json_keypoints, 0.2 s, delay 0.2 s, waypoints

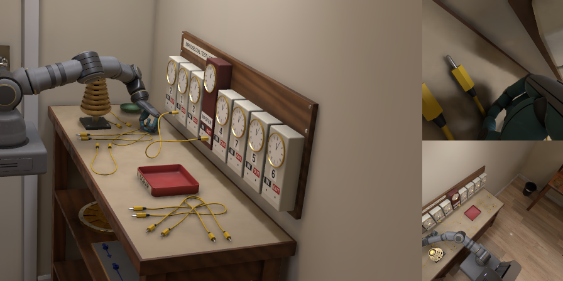R 562 136 2, -22 -22 -95, 70 -72 0, 0, tips 15 33 90, 16 44 91, 5 37 53. Base. Camera -142 -1950 760, 39 86 -33, 92 -38 9
{"arm": {"points": [588.7, 161.8, 115.6, 555.0, 143.0, 1.5, 569.0, 128.7, 1.5], "thumb": [15.1, 33.3, 90.0], "index": [16.2, 44.1, 90.8], "middle": [5.3, 37.5, 52.8]}, "base": [0.0, 0.0, 0.000]}

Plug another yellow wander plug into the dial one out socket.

{"arm": {"points": [567.7, 131.3, 116.8, 546.1, 99.6, 2.6, 564.9, 92.8, 2.7], "thumb": [16.4, 42.4, 85.2], "index": [17.2, 36.1, 86.8], "middle": [5.3, 37.5, 52.7]}, "base": [0.0, 0.7, 0.000]}
